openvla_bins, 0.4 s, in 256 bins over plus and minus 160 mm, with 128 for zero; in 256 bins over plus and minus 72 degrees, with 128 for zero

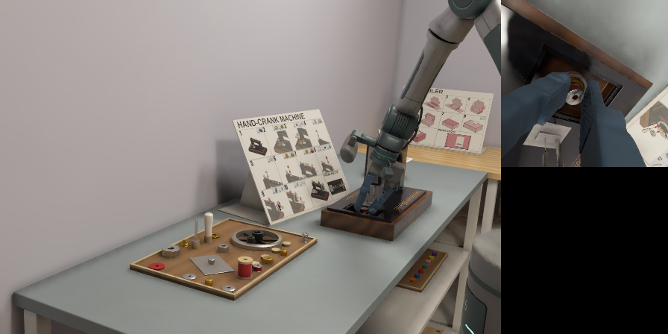R 295 106 1621, -33 88 33, -91 -40 14, 17. Base. Camera 521, 5 -97 -23

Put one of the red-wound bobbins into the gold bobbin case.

128 128 128 128 128 128 79 128 128 128
